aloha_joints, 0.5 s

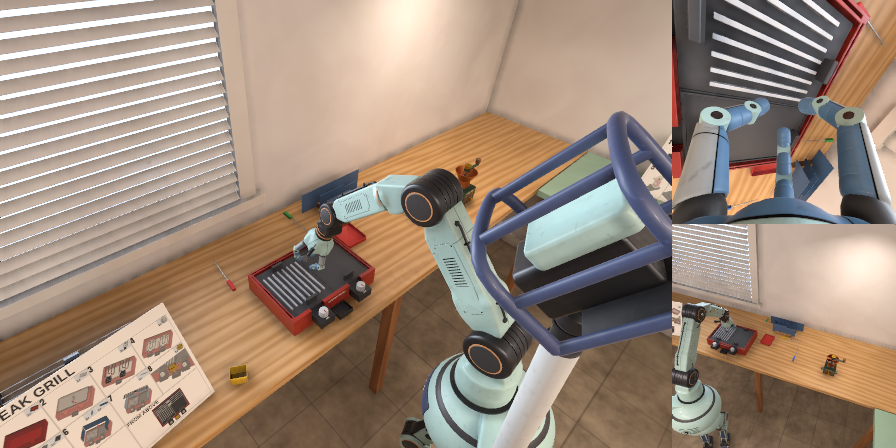R joints 21 30 99 15 26 1, 569 -199 152, 37 -6 -93, 76 -55 34, 39, tips 0 -28 147, 24 14 146, -24 14 147. Torso joints 317. Base. Camera 154 665 1103, 27 -72 -64, -92 -39 4
[0.373, 0.522, 1.731, 0.253, 0.451, 0.022, 0.28, 0.000, -0.028, 0.147, 0.024, 0.014, 0.146, -0.024, 0.014, 0.147, 0.317, 0.000, 0.000, 0.000]

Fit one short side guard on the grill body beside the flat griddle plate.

[0.374, 0.524, 1.728, 0.255, 0.453, 0.021, 0.28, 0.000, -0.028, 0.147, 0.025, 0.014, 0.146, -0.024, 0.014, 0.147, 0.317, -0.006, -0.044, 0.019]
